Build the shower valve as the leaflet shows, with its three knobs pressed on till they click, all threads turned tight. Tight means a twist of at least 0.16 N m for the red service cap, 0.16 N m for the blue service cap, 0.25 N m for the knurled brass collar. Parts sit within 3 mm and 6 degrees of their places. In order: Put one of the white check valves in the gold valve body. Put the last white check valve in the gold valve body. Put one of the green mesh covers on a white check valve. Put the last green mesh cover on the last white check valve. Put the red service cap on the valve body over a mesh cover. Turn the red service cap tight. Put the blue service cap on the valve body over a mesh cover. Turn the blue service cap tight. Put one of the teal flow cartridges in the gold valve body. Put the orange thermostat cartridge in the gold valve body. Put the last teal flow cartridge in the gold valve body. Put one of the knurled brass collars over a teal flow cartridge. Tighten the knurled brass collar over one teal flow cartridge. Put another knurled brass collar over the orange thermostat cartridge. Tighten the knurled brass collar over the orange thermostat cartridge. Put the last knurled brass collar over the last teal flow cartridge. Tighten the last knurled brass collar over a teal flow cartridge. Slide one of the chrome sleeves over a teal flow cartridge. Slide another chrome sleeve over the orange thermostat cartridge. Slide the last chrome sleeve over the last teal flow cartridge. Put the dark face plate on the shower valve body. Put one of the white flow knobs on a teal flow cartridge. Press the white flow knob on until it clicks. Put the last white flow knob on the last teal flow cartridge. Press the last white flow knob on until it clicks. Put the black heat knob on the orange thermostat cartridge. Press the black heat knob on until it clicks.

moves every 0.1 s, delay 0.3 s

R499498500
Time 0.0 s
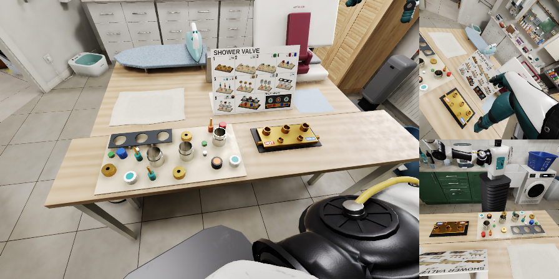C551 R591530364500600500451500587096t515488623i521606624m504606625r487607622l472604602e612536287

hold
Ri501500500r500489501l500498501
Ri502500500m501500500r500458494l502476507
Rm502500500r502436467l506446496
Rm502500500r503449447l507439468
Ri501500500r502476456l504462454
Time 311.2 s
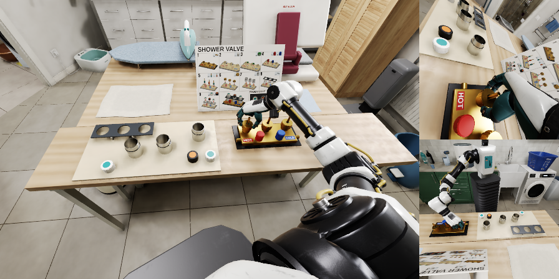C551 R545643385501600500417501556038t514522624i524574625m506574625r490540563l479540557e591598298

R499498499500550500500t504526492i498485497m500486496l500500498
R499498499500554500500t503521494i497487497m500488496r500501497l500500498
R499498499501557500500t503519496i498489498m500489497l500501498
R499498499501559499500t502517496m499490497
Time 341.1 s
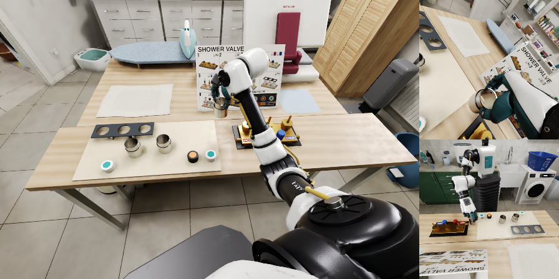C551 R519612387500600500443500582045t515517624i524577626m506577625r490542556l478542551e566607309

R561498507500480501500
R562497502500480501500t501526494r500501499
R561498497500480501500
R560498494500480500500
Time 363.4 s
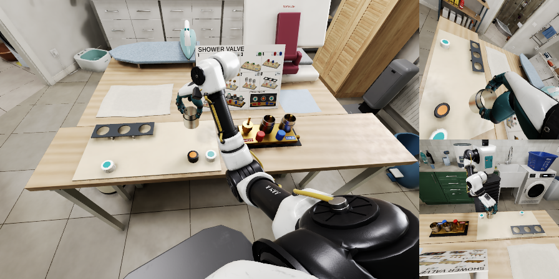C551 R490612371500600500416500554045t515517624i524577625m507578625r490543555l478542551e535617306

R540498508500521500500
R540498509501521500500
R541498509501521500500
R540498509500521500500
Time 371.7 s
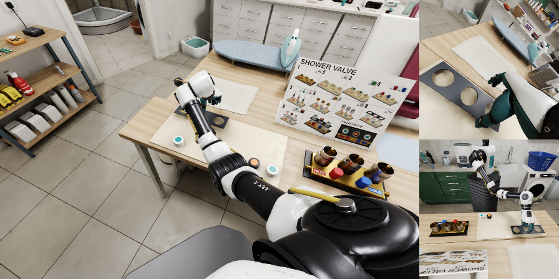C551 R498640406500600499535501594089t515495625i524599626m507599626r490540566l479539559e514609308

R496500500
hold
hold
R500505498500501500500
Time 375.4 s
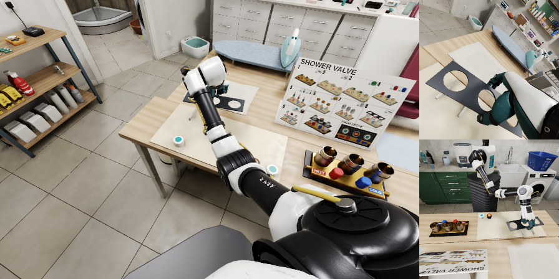C551 R512624403500600500519500598070t515504625i523590626m506589625r490542556l478542551e527612310

hold
R501497498
hold
hold
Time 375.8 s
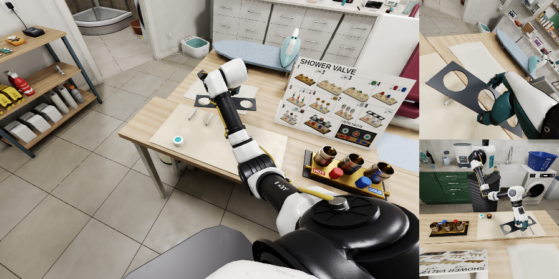C551 R520624401500600500509500600070t515504625i523590626m506589625r490542556l478542551e537614309

hold
B500500493
B500500481
B500500467
B500500454
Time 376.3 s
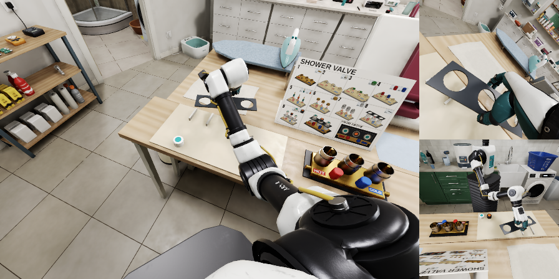C551 R520624401500600500509500600070t515504625i523590626m506589625r490542556l478542551e538614309

B500500442
B500500434
B500500426
B500500422
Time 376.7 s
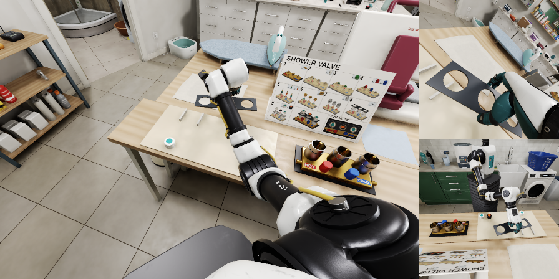C551 R520624401500600500509500600070t515504625i523590626m506589625r490542556l478542551e539614308

B500500420
B500500421
B500500425
B500500432
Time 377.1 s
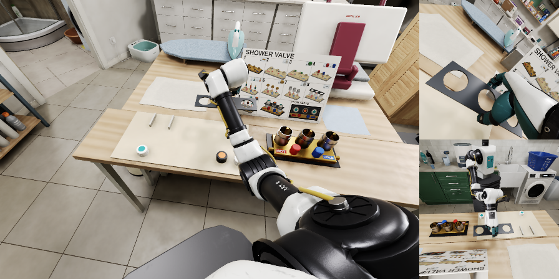C551 R520624401500600500509500600070t515504625i523590626m506589625r490542556l478542551e540614308

B500500441
B500500451
B500500465
B500500479
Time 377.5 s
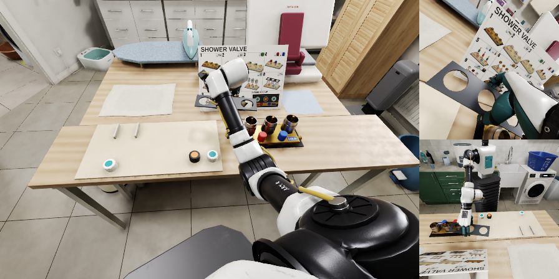C551 R520624401500600500509500600070t515504625i523590626m506589625r490542556l478542551e539614308

hold
hold
hold
hold
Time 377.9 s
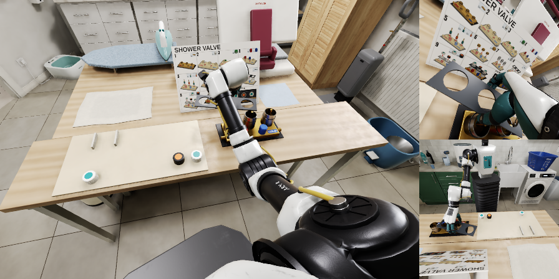C551 R520624401500600500509500600070t515504625i523590626m506589625r490542556l478542551e537614309

hold
R508498496500498500500
R518499494500495500500
R533500491500490500500t500533496i500483500m500483498r500501499
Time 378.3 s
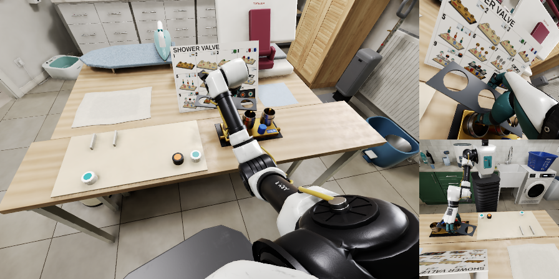C551 R520624401500600500509500600070t515504625i523590626m506589625r490542556l478542551e537614309

R544501488500486500500
R551501486500484500500
R550501485500484500500
R538500488500487500500
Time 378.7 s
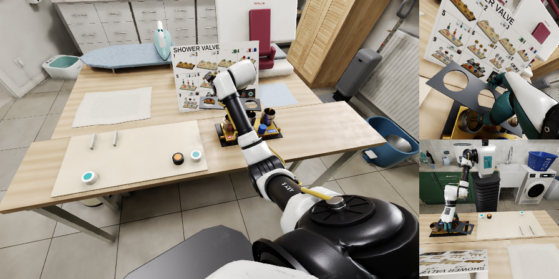C551 R528625399500600500500500600070t514505625i524589626m507590625r490543556l478542551e554614306

R525499491500491500500t503533496m499482498
R511498496
R503498498
hold
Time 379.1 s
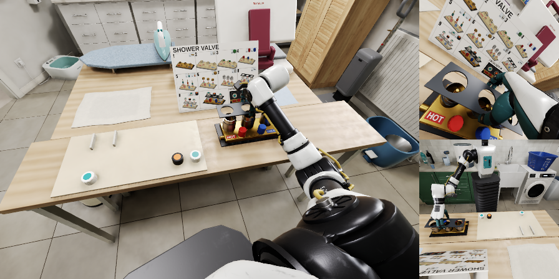C551 R545626395500600500481500598070t513505625i525589626m507590625r490543556l478542551e581605301

Rt504533496i498484499
hold
R500500500498501500500
R499503502493502499500
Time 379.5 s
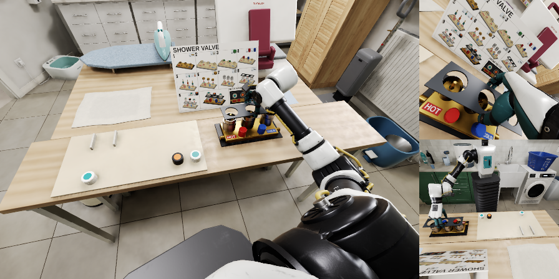C551 R547626394500600500479500598070t513505625i524589626m507590626r490543556l478542551e584603300

R498507504488503498500
R497510504486502497500
R497510503488500497500
R498507500
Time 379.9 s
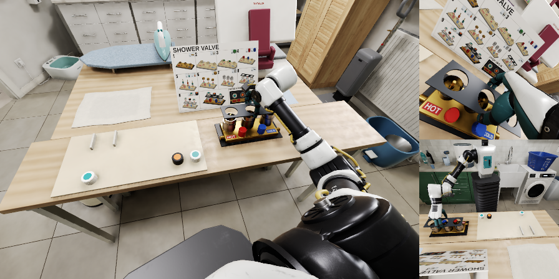C551 R547628395500600494481506598070t515504625i524589625m507589626r490543556l478542551e577605304

R499503499
R501501497
R500500497
R500499496
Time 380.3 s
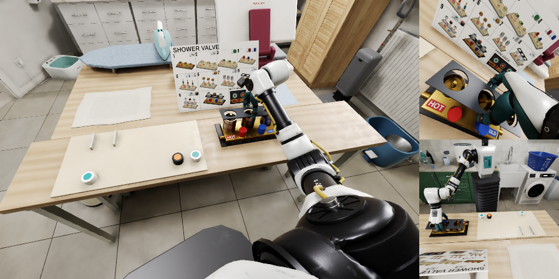C551 R547632395503598481482519596070t515504625i524589625m507589626r490543556l478542551e570607307

R500498496
R500497496
R500498496502501501500
R500499495506501501500
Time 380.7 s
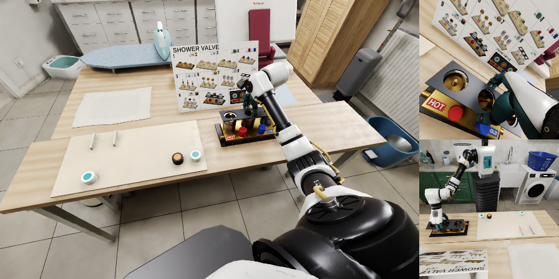C551 R547633395503598481482519596070t515504625i524589625m507589626r490543556l478542551e570607307

R501500495510501502500
R501500496512500502500
R500500496511500502500
R500501497509500501500
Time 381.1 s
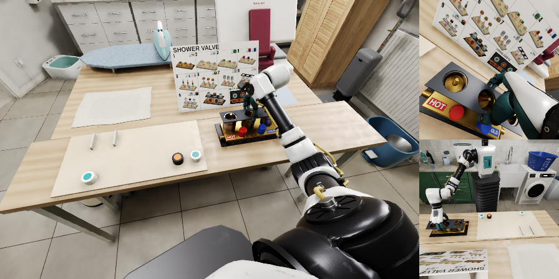C551 R547633394502599486482514597070t514505625i524589625m507590626r490543556l478542551e575607303

R499501498506500501500
Rt505533496m499482497
hold
hold
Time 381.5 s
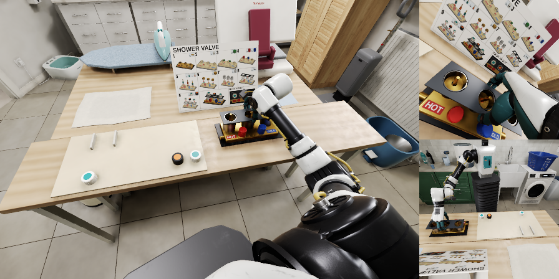C551 R547634394500600500481500598070t514505625i524589625m507590626r490543556l478542551e582607298

R500501499
R500504499500500500500
R500506499
R500505499
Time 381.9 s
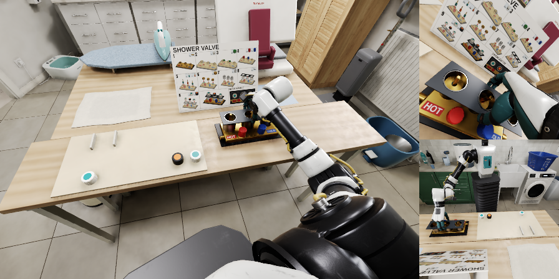C551 R547635394500600501481499598070t515504625i524589625m507590626r490543556l478542551e582607297

R499503499
R499502499
hold
hold
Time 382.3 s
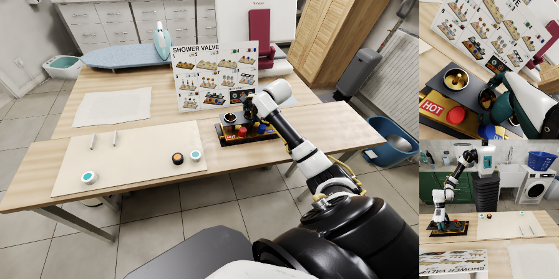C551 R547638394500600501481499598070t515504625i524589625m507589625r490543556l478542551e581609297

hold
R500498499t502525498i499488500m499487498
R500498499499500500500t501509500i500496500m500495500
Rt500499500i500501500m500501500
R500496498t500497500i500503500m500503500
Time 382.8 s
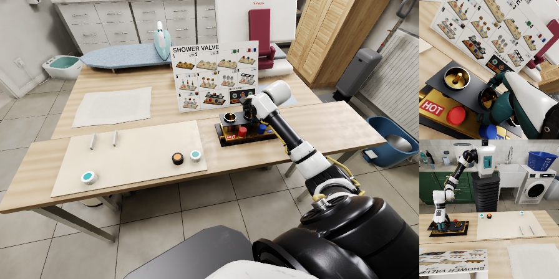C551 R547638394500600501481499598070t516504625i524589625m506589625r490543556l478542551e581609297

R500490498t500495500i500505500m500505500
R499482497t500505500i500497500m500498499r500497510l501497509
R493471493500497500500t500519500i499490500m500490499r500498508l501498507
R485464486500493500500t501532498i499483500m500483498r500499504l500499503
